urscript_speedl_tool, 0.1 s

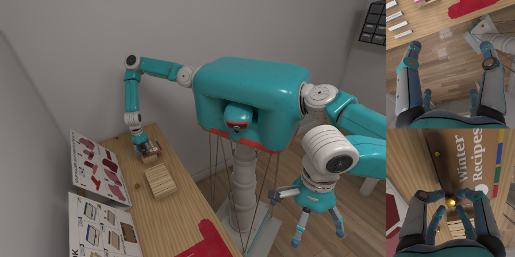R -360 776 891, 1 100 0, 85 -1 -53, 34, tips 0 -24 123, 23 0 123, 0 23 123, -24 0 123. L 212 496 287, 0 100 0, -81 0 59, 126, tips 0 73 123, 73 0 123, 0 -73 123, -73 0 123. Base. Camera 851, -6 59 80, 99 11 0

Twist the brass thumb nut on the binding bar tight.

speedl(in_tool([0.000, 0.000, 0.000, 0.06, 0.05, -2.17]), a=5) # right
rq_move(186) # right
set_thumb([0.000, 0.000, 0.000]) # right
set_index([0.000, 0.000, 0.000]) # right
set_middle([0.000, 0.000, 0.000]) # right
set_ring([0.000, 0.000, 0.000]) # right
speedl(in_tool([0.000, 0.000, 0.000, 0.00, 0.00, 0.00]), a=5) # left
rq_move(0) # left
set_thumb([0.000, 0.000, 0.000]) # left
set_index([0.000, 0.000, 0.000]) # left
set_middle([0.000, 0.000, 0.000]) # left
set_ring([0.000, 0.000, 0.000]) # left
set_base([0.000, 0.000, 0.00])
